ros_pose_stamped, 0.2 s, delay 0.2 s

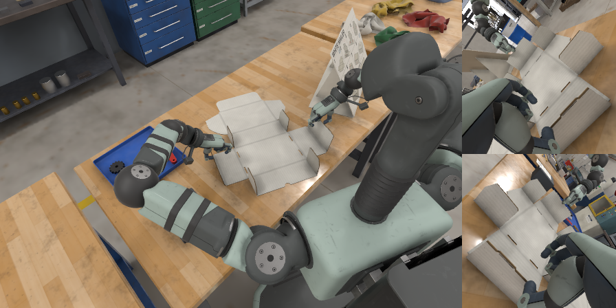R 486 -206 79, 1 11 -99, 2 99 11, 26, tips 13 14 90, 13 67 91, 5 37 62, -9 34 56. L 491 186 79, 1 -12 -99, 2 99 -12, 25, tips 12 -14 89, 13 -68 92, 5 -37 62, -8 -34 56. Base. Camera -117 311 814, 62 -17 -76, -34 -94 -7
right_pose: {position: {x: 0.4864, y: -0.2065, z: 0.0790}, orientation: {x: 0.012, y: 0.998, z: 0.056, w: 0.003}}
right_gripper: {position: 0.0255}
right_thumb: {thumb_x: 0.0125, thumb_y: 0.0139, thumb_z: 0.0895}
right_index: {index_x: 0.0131, index_y: 0.0674, index_z: 0.0910}
right_middle: {middle_x: 0.0050, middle_y: 0.0367, middle_z: 0.0623}
right_ring: {ring_x: -0.0087, ring_y: 0.0338, ring_z: 0.0557}
left_pose: {position: {x: 0.4912, y: 0.1861, z: 0.0794}, orientation: {x: 0.009, y: 0.998, z: -0.058, w: 0.007}}
left_gripper: {position: 0.0253}
left_thumb: {thumb_x: 0.0123, thumb_y: -0.0142, thumb_z: 0.0894}
left_index: {index_x: 0.0132, index_y: -0.0679, index_z: 0.0915}
left_middle: {middle_x: 0.0050, middle_y: -0.0365, middle_z: 0.0620}
left_ring: {ring_x: -0.0083, ring_y: -0.0339, ring_z: 0.0556}
base: {forward: 0.0000, left: 0.0000, turn_left: 0.000}

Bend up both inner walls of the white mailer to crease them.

right_pose: {position: {x: 0.4885, y: -0.1673, z: 0.0575}, orientation: {x: 0.012, y: 0.998, z: 0.060, w: -0.001}}
right_gripper: {position: 0.0266}
right_thumb: {thumb_x: 0.0129, thumb_y: 0.0117, thumb_z: 0.0894}
right_index: {index_x: 0.0131, index_y: 0.0673, index_z: 0.0911}
right_middle: {middle_x: 0.0056, middle_y: 0.0366, middle_z: 0.0629}
right_ring: {ring_x: -0.0087, ring_y: 0.0342, ring_z: 0.0560}
left_pose: {position: {x: 0.4918, y: 0.1469, z: 0.0579}, orientation: {x: 0.009, y: 0.998, z: -0.061, w: 0.003}}
left_gripper: {position: 0.0268}
left_thumb: {thumb_x: 0.0133, thumb_y: -0.0126, thumb_z: 0.0900}
left_index: {index_x: 0.0132, index_y: -0.0677, index_z: 0.0915}
left_middle: {middle_x: 0.0058, middle_y: -0.0367, middle_z: 0.0625}
left_ring: {ring_x: -0.0075, ring_y: -0.0338, ring_z: 0.0556}
